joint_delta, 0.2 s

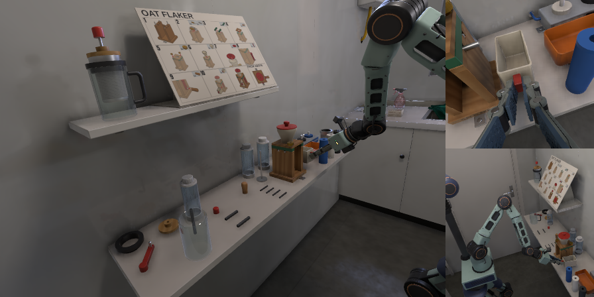R joints -24 44 -44 135 154 49 39, 565 -120 81, 78 -11 -62, -12 -99 1, 11. Torso joints 355. Base. Camera 136 790 480, 71 -62 -33, -68 -73 -11

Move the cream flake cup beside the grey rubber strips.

R405405451552485345515489 B500500500
